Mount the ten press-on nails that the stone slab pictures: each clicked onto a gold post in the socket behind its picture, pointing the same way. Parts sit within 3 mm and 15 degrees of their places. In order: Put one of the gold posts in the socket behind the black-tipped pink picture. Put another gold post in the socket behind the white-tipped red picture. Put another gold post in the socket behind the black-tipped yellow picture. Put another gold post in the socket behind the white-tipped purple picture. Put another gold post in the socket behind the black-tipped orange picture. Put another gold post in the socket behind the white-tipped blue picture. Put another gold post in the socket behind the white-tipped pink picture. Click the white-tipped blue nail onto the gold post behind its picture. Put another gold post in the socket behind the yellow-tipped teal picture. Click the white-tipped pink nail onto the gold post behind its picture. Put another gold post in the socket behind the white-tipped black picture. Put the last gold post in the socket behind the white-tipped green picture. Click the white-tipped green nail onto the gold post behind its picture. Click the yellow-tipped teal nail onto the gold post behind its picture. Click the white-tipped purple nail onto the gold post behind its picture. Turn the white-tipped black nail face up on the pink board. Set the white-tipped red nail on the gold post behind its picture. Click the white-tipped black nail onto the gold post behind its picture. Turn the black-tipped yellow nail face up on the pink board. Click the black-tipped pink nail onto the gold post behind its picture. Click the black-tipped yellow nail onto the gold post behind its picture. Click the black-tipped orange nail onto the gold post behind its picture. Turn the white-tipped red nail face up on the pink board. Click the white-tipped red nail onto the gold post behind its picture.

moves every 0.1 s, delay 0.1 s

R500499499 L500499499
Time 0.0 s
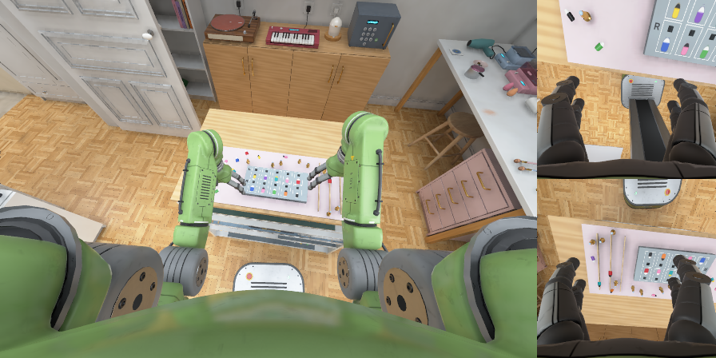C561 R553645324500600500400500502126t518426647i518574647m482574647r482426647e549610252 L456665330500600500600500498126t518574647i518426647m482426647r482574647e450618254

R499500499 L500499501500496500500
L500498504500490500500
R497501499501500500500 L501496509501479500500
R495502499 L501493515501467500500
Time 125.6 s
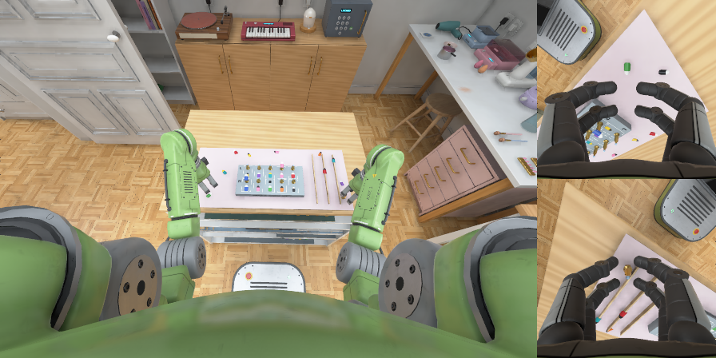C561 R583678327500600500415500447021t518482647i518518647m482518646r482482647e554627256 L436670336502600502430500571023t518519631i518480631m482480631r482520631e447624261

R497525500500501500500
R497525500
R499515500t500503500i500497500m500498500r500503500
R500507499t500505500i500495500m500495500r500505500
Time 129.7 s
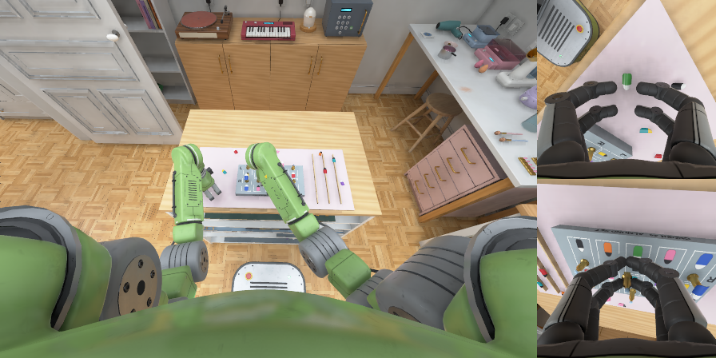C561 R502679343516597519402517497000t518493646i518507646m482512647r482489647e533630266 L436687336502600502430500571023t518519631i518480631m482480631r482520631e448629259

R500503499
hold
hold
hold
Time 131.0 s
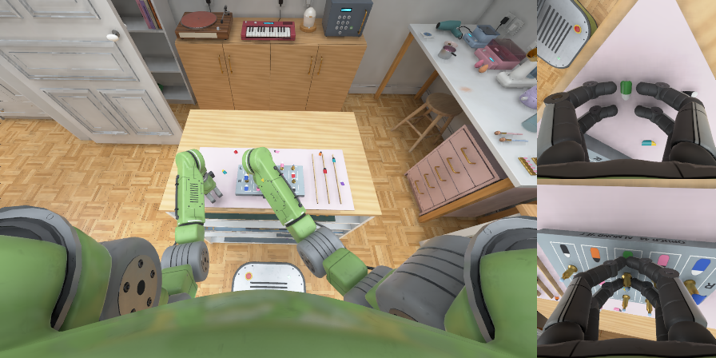C561 R500682342515597520401516497000t518493646i518507646m482512647r482489647e532631266 L436694336502600502431500572023t518519630i518480630m482480631r482520631e447631259

R502500502490499508500 Li500504501m500505500r500495500
R504500505487499511500 Lt500496500i500504500m500505500r500495500
R505501506487499511500 Lt500497500i500505500m500505500r500495500
R504502504491499507500 Lt500497500i500505500m500505500r500495500
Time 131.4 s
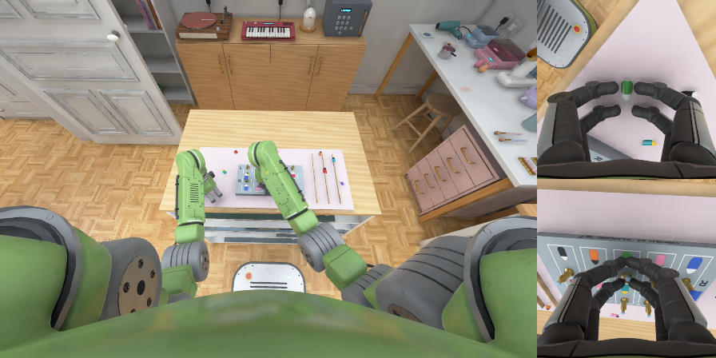C561 R500682343504600507400504495000t518493646i518507646m482510646r482489646e533629272 L436694337501600502431499572016t518515630i518483630m482486631r482514631e447632260

R503502502497500503500 Lt500497500m500505500r500495500
Lt500497501i500504501m500505500r500495500
R501501500 Lt500496501i500504501m500505500r500495500
Lt500496500i500505500m500505500r500495500
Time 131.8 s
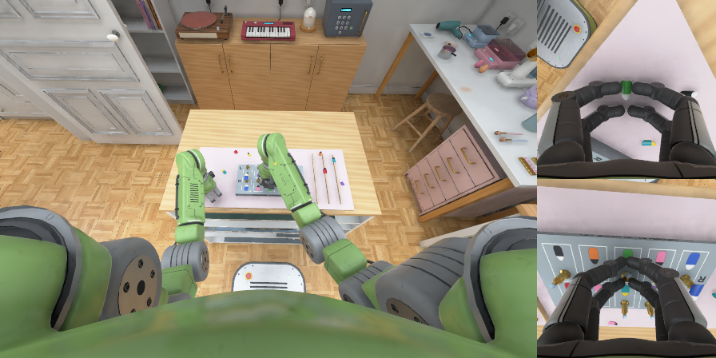C561 R501682344499600502400499494000t518493646i518507646m482510646r482490646e534628273 L436694337501600502431499572010t519513631i518487630m482492631r482508631e447632259

Lt500500499i500501499m500501499r500499499
Lt500498498i500505497m500504497r500496497
Lt500496497i500508496m500506495r500493495
L500500498t500495497i500508496m500508495r500492495
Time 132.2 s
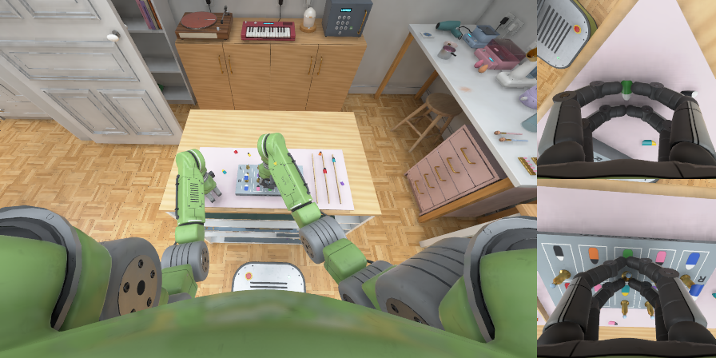C561 R501682344499600502400499494000t518493646i518507646m482510646r482490646e534628273 L436694337501600502431500572009t519512630i518487630m482494630r482506630e447632260

L500497498t500494498i500509497
L500493499
L501490499t500494497
L501492499
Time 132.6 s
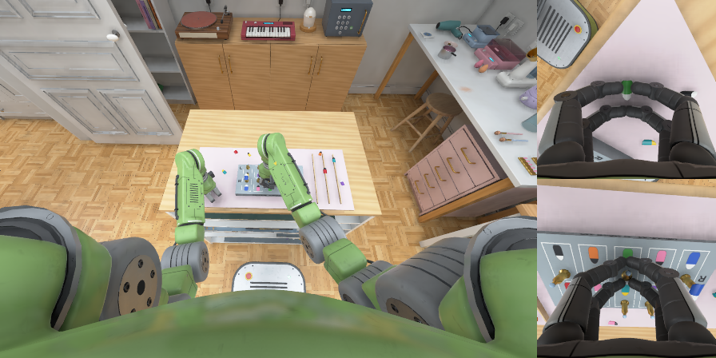C561 R501682344499600502400499494000t518493646i518507646m482510646r482490646e534628273 L436692336502600502431500572008t519512631i518488631m482494630r482506630e447631259

hold
hold
hold
Ri500498499r500504499
Rt500499500i500501500m500499500r500501500
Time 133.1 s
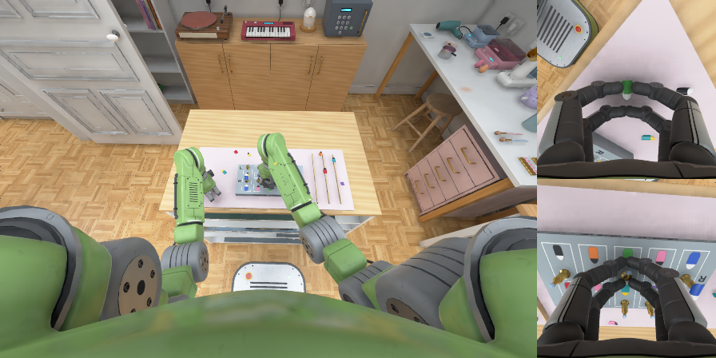C561 R501682344499600502400499494000t518493646i518507646m482510646r482491646e534628273 L436691336502600502431500572008t519512631i518488631m482494630r482506630e447631259

Rt500494501i500506501m500503501r500496501
Rt500493501i500507501m500504501r500495501
Rm500505501r500495501
Rt500497500r500497500
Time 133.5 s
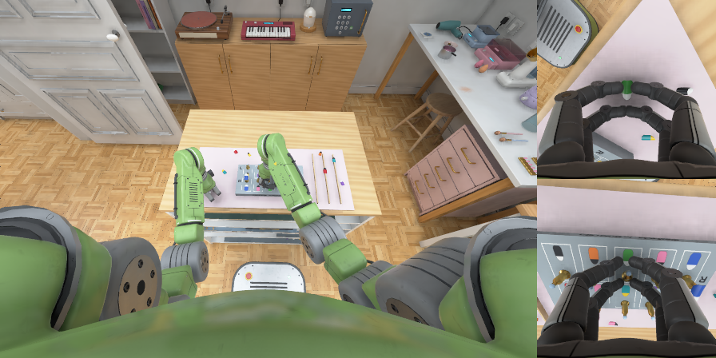C561 R501682344499600502400499494010t518487647i518513647m482513647r482487647e534628273 L436691336502600502431500572008t519512631i518488631m482494630r482506630e447631259

Ri500502500m500501500
hold
Rt500497500i500504500m500503500r500497500
hold
hold
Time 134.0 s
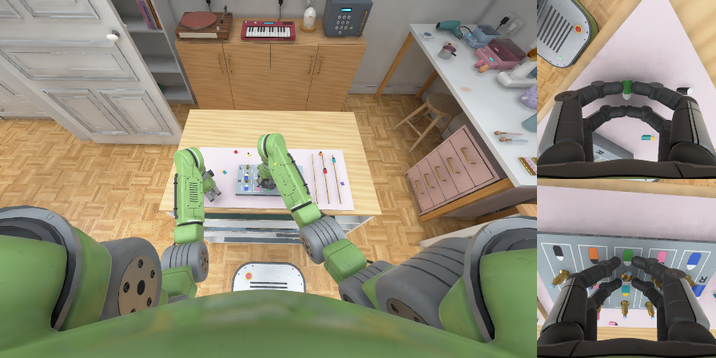C561 R501682344499600502400499494017t518484647i518516647m482516647r482484647e534628273 L436691336502600502431500572008t519512631i518488631m482494630r482506630e447631259

Ri500501500
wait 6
R500500495502502500500
R499500491505504500500
R499501488507505500500 Lt500493495i500507496
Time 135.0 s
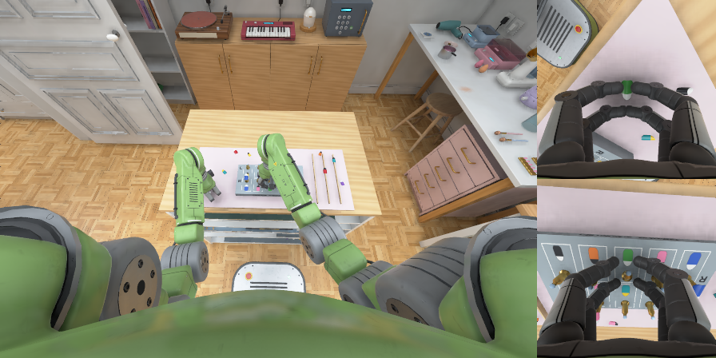C561 R501682343499600504400500496019t518483647i518517647m482518647r482483647e535630270 L436691336502600502431500572008t519512631i518488631m482494630r482506630e447631259

R499501489507505500500
R500501493505504500500
hold
hold
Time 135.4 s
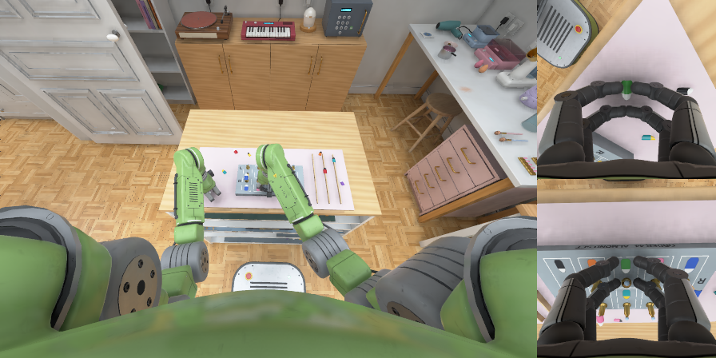C561 R500683340500599512400500502019t518483647i518517647m482518647r482483647e536632265 L436691336502600502431500572008t519512631i518488631m482494630r482506630e447631259

Rt500503500i500497500m500497500r500503500
Rt500505500i500495500m500494500r500505500
Rt500505500i500495500r500505500
Rt500505500i500495500m500494500r500506500
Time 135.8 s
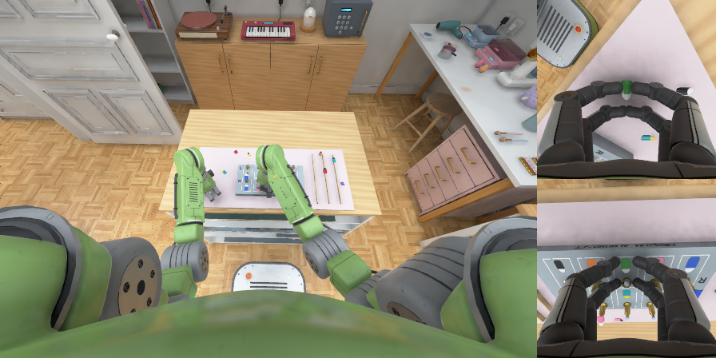C561 R500683340500599512400500502012t518486647i518515647m482514647r482486647e536632265 L436691336502600502431500572008t519512631i518488631m482494630r482506630e447631259

Rt500505500i500495500m500494500r500506500
Rt500505500i500495500m500499499r500501499
Rt500505500i500494500r500500499
Rt500504500i500494500
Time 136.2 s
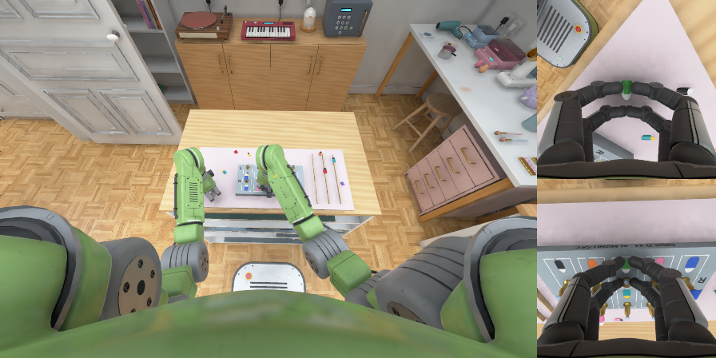C561 R500683340500599512400500502001t518492647i518509647m482513648r482487647e536632265 L436691336502600502431500572008t519512631i518488631m482494630r482506630e447631259

Rt500502498i500496497m500491497r500509497
Rt500505497i500491495m500486496r500514496
Rt500502498i500497497m500492498r500509498
hold
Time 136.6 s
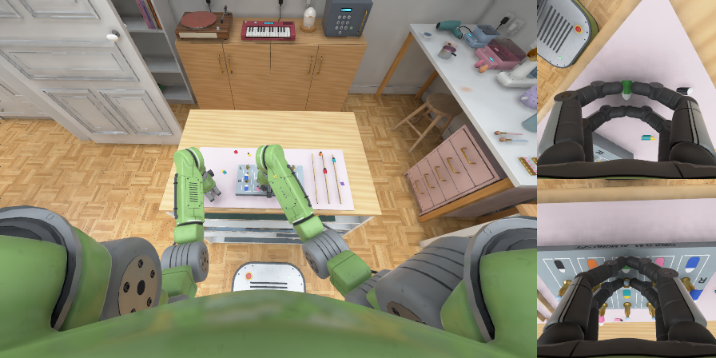C561 R500683340500599512400500502000t518494646i518506646m482511647r482488647e536632265 L436691336502600502431500572008t519512631i518488631m482494630r482506630e447631259

Rr500508497
Rm500492497
hold
hold
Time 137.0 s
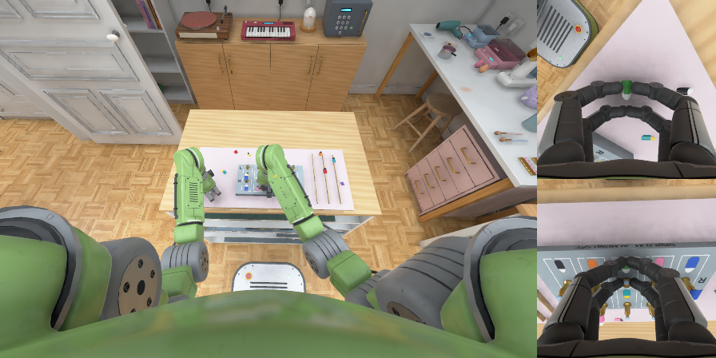C561 R500683340500599512400500502000t518494646i518507646m482512647r482488648e536632265 L436691336502600502431500572008t519512631i518488631m482494630r482506630e447631259

R501499499498500500500
R501498499495500500500
R500497501491500500500
R500496503487500500500
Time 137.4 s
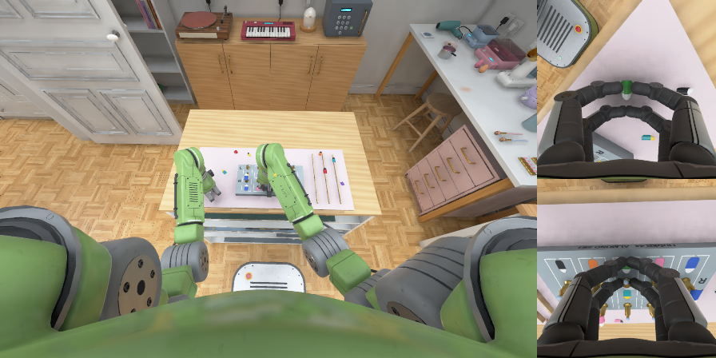C561 R501682340500600508400500502000t518494646i518507646m482512647r482488648e535630268 L436691336502600502431500572008t519512631i518488631m482494630r482506630e447631259

R500496504485500500500
R501496504485500501500
R501496503485500501500
R501497504485500500500
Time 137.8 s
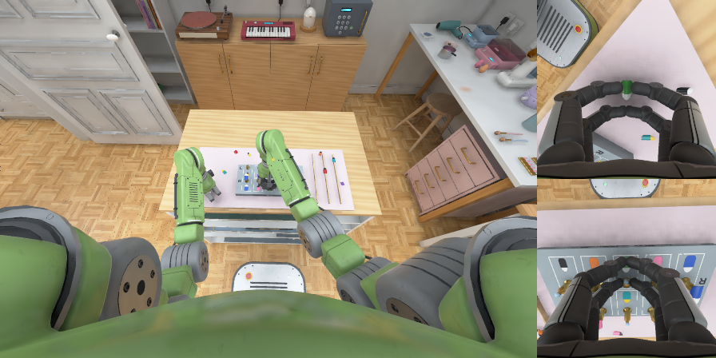C561 R500681341499599487400500502000t518494646i518507646m482512647r482488648e532624280 L436691336502600502431500572008t519512631i518488631m482494630r482506630e447631259

R501497505484500500500
R501498505485500500500
R501499505486500501500
R501500504487500501500
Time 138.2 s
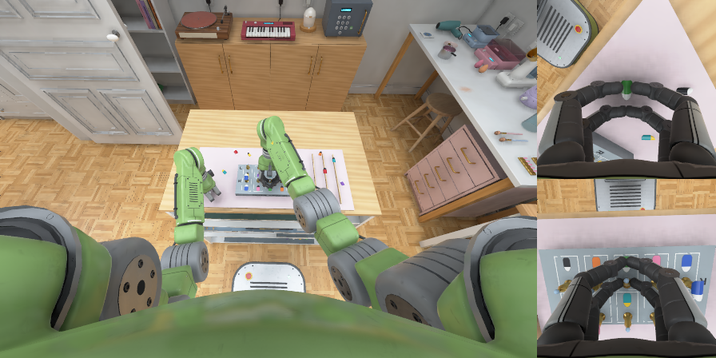C561 R500680343500594466400500502000t518494646i518507646m482511647r482488647e528615294 L436691336502600502431500572008t519512631i518488631m482494630r482506630e447631259

R501499504489500500500
R501499503491500500500
R501500502493500500500
R501501501
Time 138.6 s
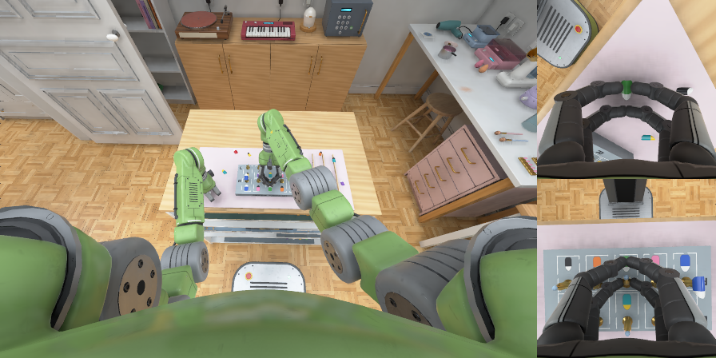C561 R501680344499587452400500502000t518494646i518507646m482511647r482488647e526607304 L436691336502600502431500572008t519512631i518488631m482494630r482506630e447631259

R501502500499500500500
R501503500
hold
hold
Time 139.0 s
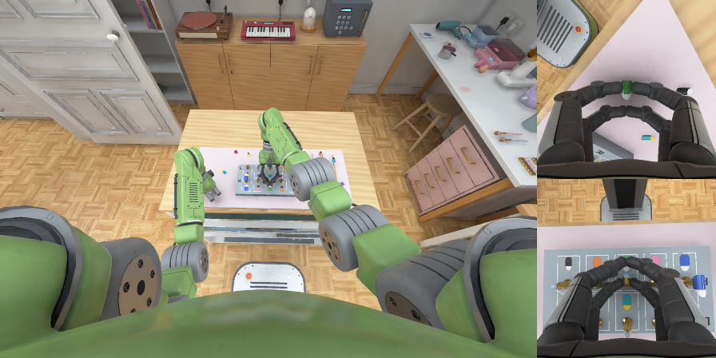C561 R500680345499586449400500502000t518494646i518507646m482511647r482488647e526606306 L436691336502600502431500572008t519512631i518488631m482494630r482506630e447631259

hold
hold
R502502501
R502501502
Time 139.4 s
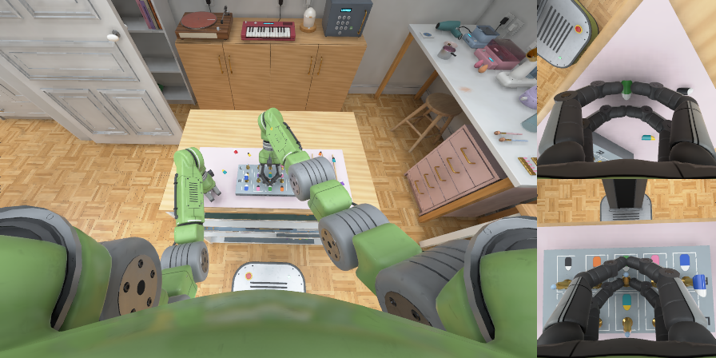C561 R500680345499586449400500502000t518494646i518507646m482510647r482489647e526606306 L436691336502600502431500572008t519512631i518488631m482494630r482506630e447631259

hold
R502502501
R502502501
hold
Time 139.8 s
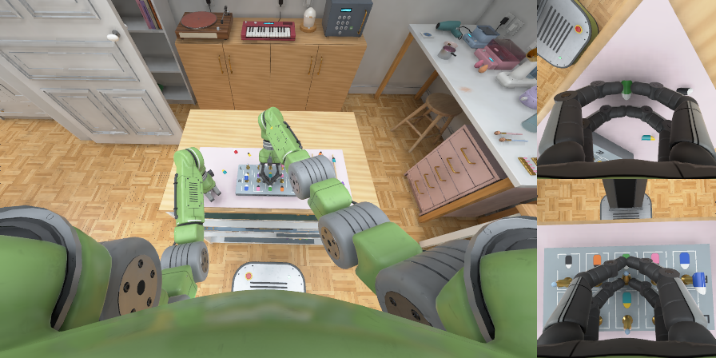C561 R501680346499586450400500502000t518494646i518507646m482510647r482489647e526605307 L436691336502600502431500572008t519512631i518488631m482494630r482506630e447631259

hold
hold
hold
R502502497
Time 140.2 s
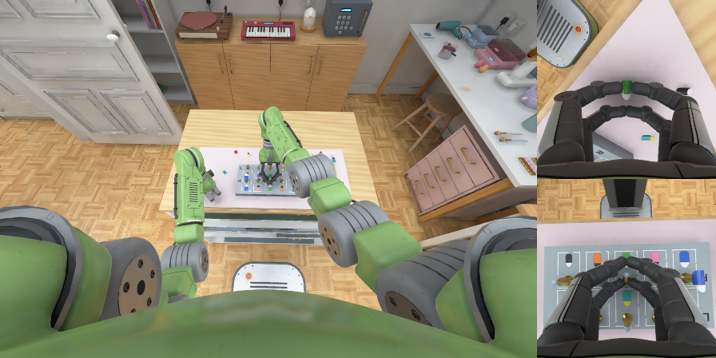C561 R501680346499586450400500502000t518494646i518507646m482510647r482489647e526605307 L436691336502600502431500572008t519512631i518488631m482494630r482506630e447631259

hold
R502502497
R502502496
hold
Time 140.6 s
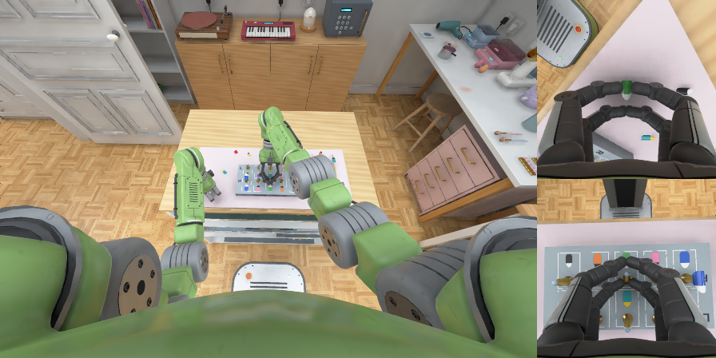C561 R501680346499586450400500502000t518494646i518507646m482510647r482489647e526606306 L436691336502600502431500572008t519512631i518488631m482494630r482506630e447631259

R501501496
Rt500504498i500493497m500491496r500509496
R501501495
hold
